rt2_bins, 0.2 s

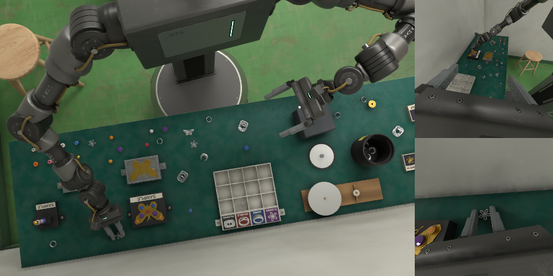R 600 -458 15, 81 8 -58, 10 -100 0, 26. L 362 154 365, 14 -89 -44, -97 -4 -22, 110. Base. Camera 476 -79 1354, -10 3 -99, 26 97 0

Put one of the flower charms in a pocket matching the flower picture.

0 128 129 135 128 128 128 206 128 128 128 128 128 128 0 128 128 128
